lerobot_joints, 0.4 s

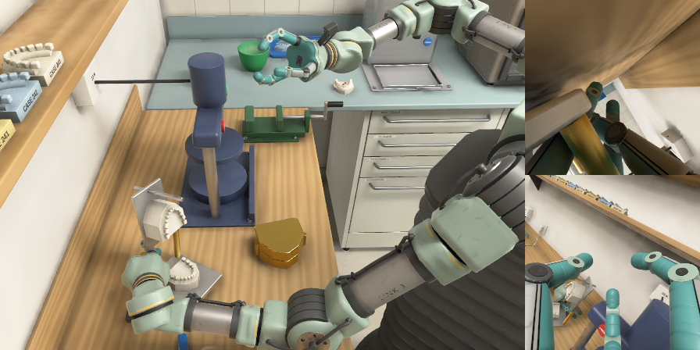R joints 97 16 -104 91 -100 -30 -58, 532 200 1285, 10 98 20, 99 -10 1, 52, tips 0 -34 146, 29 16 147, -29 17 146. L joints 28 33 26 57 -129 80 -8, 619 518 911, 83 -38 -41, 44 90 6, 32, tips 0 -34 130, 16 -14 157, -15 -8 156. Torso joints 431. Camera -2 766 1677, 52 -54 -66, -72 -69 -1
{"right_j1.pos": 97.3, "right_j2.pos": 15.6, "right_j3.pos": -103.9, "right_j4.pos": 90.7, "right_j5.pos": -100.4, "right_j6.pos": -29.8, "right_j7.pos": -58.4, "right_grip.pos": 36, "right_thumb_x.pos": 0.0, "right_thumb_y.pos": -34.5, "right_thumb_z.pos": 146.3, "right_index_x.pos": 28.9, "right_index_y.pos": 16.4, "right_index_z.pos": 146.5, "right_middle_x.pos": -29.4, "right_middle_y.pos": 17.2, "right_middle_z.pos": 146.2, "left_j1.pos": 27.6, "left_j2.pos": 33.5, "left_j3.pos": 25.9, "left_j4.pos": 57.0, "left_j5.pos": -128.6, "left_j6.pos": 80.4, "left_j7.pos": -7.9, "left_grip.pos": 23, "left_thumb_x.pos": 0.0, "left_thumb_y.pos": -33.5, "left_thumb_z.pos": 130.0, "left_index_x.pos": 16.4, "left_index_y.pos": -13.5, "left_index_z.pos": 156.6, "left_middle_x.pos": -15.3, "left_middle_y.pos": -8.5, "left_middle_z.pos": 155.7, "t1.pos": 431.4}

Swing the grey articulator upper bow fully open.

{"right_j1.pos": 97.3, "right_j2.pos": 15.7, "right_j3.pos": -103.8, "right_j4.pos": 91.0, "right_j5.pos": -100.2, "right_j6.pos": -29.6, "right_j7.pos": -58.8, "right_grip.pos": 37, "right_thumb_x.pos": 0.0, "right_thumb_y.pos": -35.1, "right_thumb_z.pos": 146.1, "right_index_x.pos": 29.2, "right_index_y.pos": 16.7, "right_index_z.pos": 146.6, "right_middle_x.pos": -29.6, "right_middle_y.pos": 17.2, "right_middle_z.pos": 146.1, "left_j1.pos": 27.4, "left_j2.pos": 33.5, "left_j3.pos": 25.6, "left_j4.pos": 58.1, "left_j5.pos": -129.4, "left_j6.pos": 80.4, "left_j7.pos": -6.4, "left_grip.pos": 22, "left_thumb_x.pos": 0.0, "left_thumb_y.pos": -33.4, "left_thumb_z.pos": 129.2, "left_index_x.pos": 14.3, "left_index_y.pos": -12.3, "left_index_z.pos": 156.0, "left_middle_x.pos": -16.9, "left_middle_y.pos": -8.7, "left_middle_z.pos": 155.8, "t1.pos": 431.5}
